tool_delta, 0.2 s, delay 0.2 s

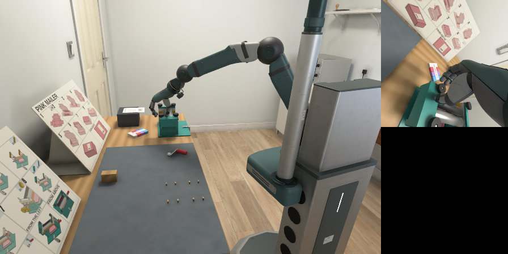R -136 411 1114, 0 98 20, -99 -3 12, 34, tips 15 23 125, 24 71 125, 7 72 125. Base. Camera 527, 0 39 92, 100 -1 0

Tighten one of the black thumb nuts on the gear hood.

R500500500500489485499t500500500i500500500m500500500 B500500500
